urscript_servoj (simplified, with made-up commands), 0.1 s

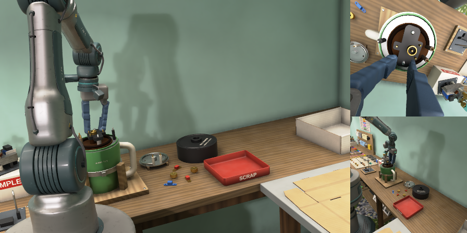R joints -6 15 114 8 54 -27, 473 78 204, -6 11 -99, -47 87 13, 28. Torso joints 171. Camera -866 -457 681, 93 17 -31, 15 -98 -10
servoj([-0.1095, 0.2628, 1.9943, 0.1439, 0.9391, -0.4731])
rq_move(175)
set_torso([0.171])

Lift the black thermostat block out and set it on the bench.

servoj([-0.1100, 0.2519, 1.9790, 0.1408, 0.9654, -0.4676])
rq_move(255)
